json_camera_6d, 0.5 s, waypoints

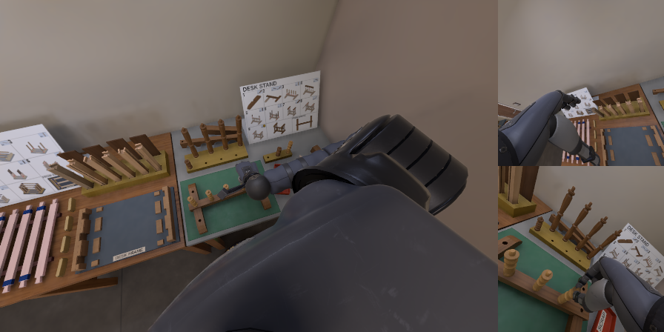R -26 54 730, -3 41 91, -30 -87 38, 0, tips 15 36 124, 16 55 126, 6 45 63, -10 43 56, -22 42 50. L -499 -71 249, 0 48 88, 65 67 -36, 96, tips 15 12 123, 21 -106 124, 4 -106 125, -13 -107 122, -28 -104 102. Base. Head -41 62. Camera 801, 0 -48 -88
{"right": {"position": [-0.026, 0.054, 0.730], "rotation": [-0.953, 0.260, -0.154, -0.300, -0.873, 0.385], "gripper": 0.000, "thumb": [0.015, 0.036, 0.124], "index": [0.016, 0.055, 0.126], "middle": [0.006, 0.045, 0.063], "ring": [-0.010, 0.043, 0.056], "little": [-0.022, 0.042, 0.050]}, "left": {"position": [-0.499, -0.071, 0.249], "rotation": [0.758, -0.574, 0.310, 0.652, 0.666, -0.362], "gripper": 0.096, "thumb": [0.015, 0.012, 0.123], "index": [0.021, -0.106, 0.124], "middle": [0.004, -0.106, 0.125], "ring": [-0.013, -0.107, 0.122], "little": [-0.028, -0.104, 0.102]}, "base": [0.000, 0.000, 0.000], "head": [-0.710, 1.074]}

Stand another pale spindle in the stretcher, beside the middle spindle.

{"right": {"position": [-0.022, 0.065, 0.748], "rotation": [-0.953, 0.265, -0.146, -0.301, -0.865, 0.400], "gripper": 0.000, "thumb": [0.017, 0.044, 0.122], "index": [0.018, 0.045, 0.123], "middle": [0.006, 0.045, 0.063], "ring": [-0.010, 0.043, 0.056], "little": [-0.021, 0.041, 0.051]}, "left": {"position": [-0.500, -0.073, 0.251], "rotation": [0.758, -0.573, 0.311, 0.652, 0.665, -0.364], "gripper": 0.096, "thumb": [0.015, 0.012, 0.123], "index": [0.021, -0.106, 0.124], "middle": [0.004, -0.106, 0.125], "ring": [-0.013, -0.107, 0.122], "little": [-0.028, -0.104, 0.102]}, "base": [0.000, 0.000, 0.000], "head": [-0.708, 1.073]}
